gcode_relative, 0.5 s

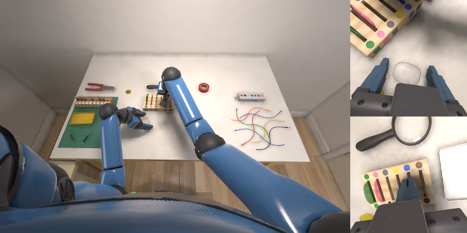R 622 142 856, 25 19 -95, 8 -98 -17, 2. L 484 222 818, 37 -46 -81, -78 -62 0, 77. Camera 97 10 1538, 52 8 -85, 16 -99 0

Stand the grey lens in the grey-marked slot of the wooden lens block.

T1 G91 G1 X0.1 Y0.1 Z-0.8 A0.1 B-0.2 C0.0 S16.8
T2 G91 G1 X0.5 Y0.0 Z0.8 A0.4 B-0.1 C0.0 S55.6
